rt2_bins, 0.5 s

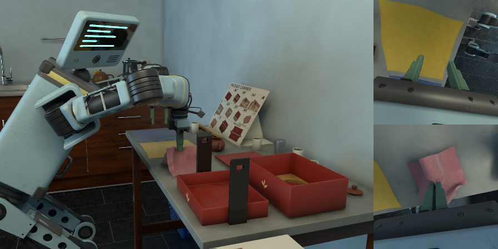R 497 -203 87, 1 0 -100, 0 -100 0, 3. L 470 42 142, 0 1 -100, -100 0 0, 50. Base. Camera 141 -1481 479, 28 93 -22, 96 -29 1

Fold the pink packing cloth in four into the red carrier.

0 121 125 166 128 128 128 251 128 128 128 128 128 128 138 128 128 128
